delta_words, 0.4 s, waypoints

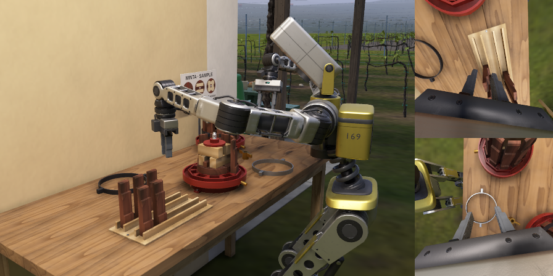R 248 326 1700, -12 95 -29, -93 -1 37, 48. L -137 392 1286, 0 100 1, 41 1 -91, 30. Base. Camera 598, 0 26 97, 100 1 0

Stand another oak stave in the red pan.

R right 0 tipaway 0 L left 47 down 19 near 42 ccw 27
